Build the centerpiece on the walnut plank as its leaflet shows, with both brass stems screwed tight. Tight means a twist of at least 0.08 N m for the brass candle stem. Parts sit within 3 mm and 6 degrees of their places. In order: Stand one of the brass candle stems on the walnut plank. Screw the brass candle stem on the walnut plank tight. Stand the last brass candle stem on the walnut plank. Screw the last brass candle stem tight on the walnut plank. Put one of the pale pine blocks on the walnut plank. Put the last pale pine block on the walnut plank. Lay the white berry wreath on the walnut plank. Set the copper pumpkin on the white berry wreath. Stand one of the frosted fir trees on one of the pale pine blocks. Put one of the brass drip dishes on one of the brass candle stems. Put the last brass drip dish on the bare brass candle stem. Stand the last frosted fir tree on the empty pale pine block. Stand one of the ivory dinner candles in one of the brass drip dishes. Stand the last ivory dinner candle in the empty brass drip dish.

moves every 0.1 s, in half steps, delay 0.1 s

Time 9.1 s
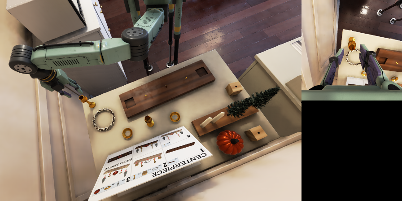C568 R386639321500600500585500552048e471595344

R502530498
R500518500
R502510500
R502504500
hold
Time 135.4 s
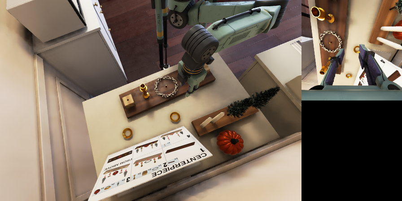C568 R522628312499600501552501415042e588594366

R569476415498500498500e490494490
R573482415e487498486
R575492412e484504481
R575502414e484506479
R576514416e483510475
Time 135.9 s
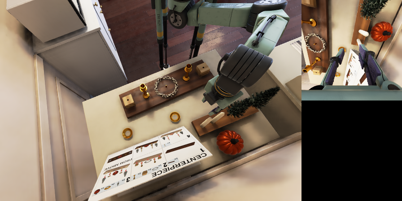C568 R541624289499600501552501415042e585594362

R576528418e480512471
R573540423
R575552424
R566560432
R556566444
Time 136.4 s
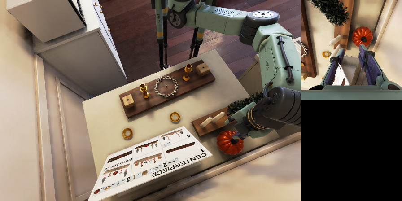C568 R560634270499600501552502415042e579600353

R541558460
R526546475
R510530488
R503518495e502500500
hold
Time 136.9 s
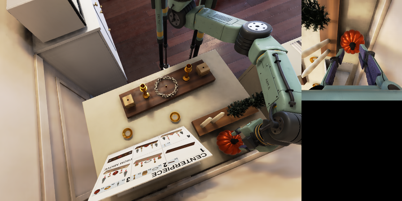C568 R566645264500600500552501415042e578605351

R500502500
hold
hold
hold
R502512500
R502526498
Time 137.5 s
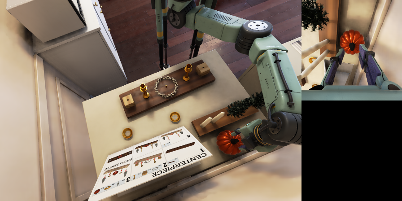C568 R566645264500600500552500415042e578605351

R502538498
R500544500
R500540502
R500526500
R500514500
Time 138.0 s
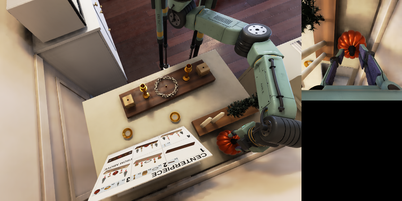C568 R567655264500600500552500415042e580611351

hold
hold
R500498500500500500466
hold
hold
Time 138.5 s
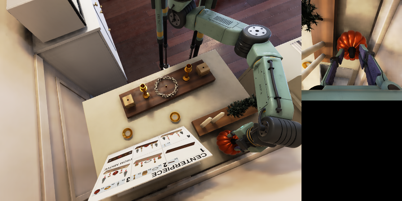C568 R567656264500600500552500415038e580611352

hold
hold
hold
hold
hold
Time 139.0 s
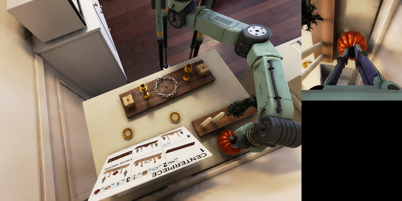C568 R567656264500600500552500415015e580611352

R500498500
R500486500
R500470500
R500460500
R500462500
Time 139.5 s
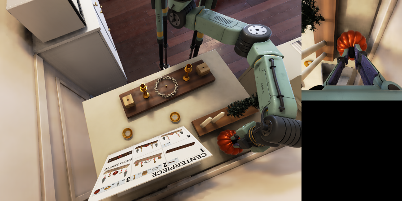C568 R567651264500600500552500415015e579609351

R500474500e494482501
R500486500e496486501
R500494500
hold
hold
R497488505
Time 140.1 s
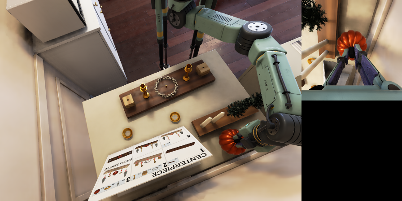C568 R567647264500600500552500415015e578606351

R494472509
R485444517
R478422523
R469406518e480448500
R459398510e464442493
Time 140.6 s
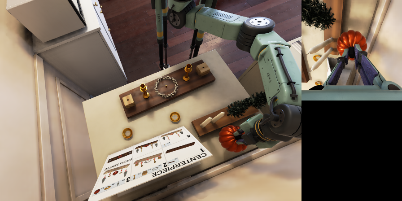C568 R563634267500600500552500415015e577598352

R449400500e446444482
R440404495
R430410505
R427420522e462454501
R427436547e492454520
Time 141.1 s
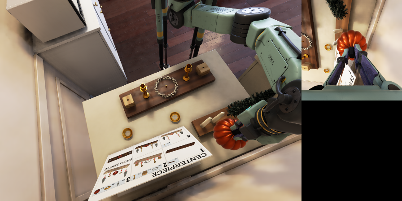C568 R548609269500600500552500415015e563585349

R430454569e519462537
R433476584e539476543
R436494592e545488542
R440512593e546498538
R442524593e543504534
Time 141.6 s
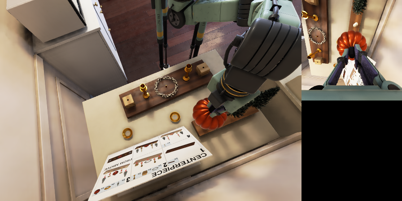C568 R529601288501600499552499415015e572579359

R444536592e541508531
R446544590e536510528
R450554587e531512523
R449560585e526514519
R451562583e523516514
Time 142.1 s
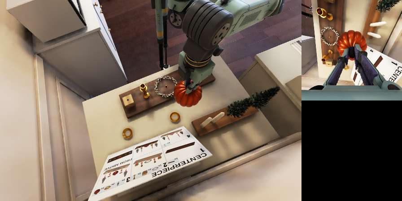C568 R515612312501600499552499415015e581581367

R452566580e518516509
R452570578e513512506
R455570574e510530490
R458568569e507546474
R465564560
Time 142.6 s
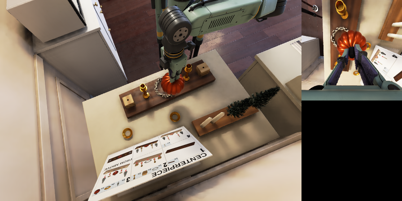C568 R503630333501600499552499415015e584587366

R475548541
R485532525
R492518512
R497510505
hold
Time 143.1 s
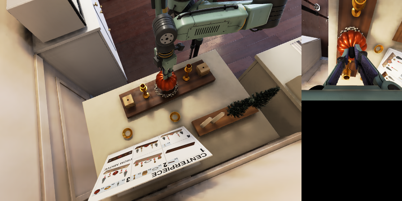C568 R498640341500600500552500415015e584590363

hold
R500508500
R500518500
R500522500
R500522500
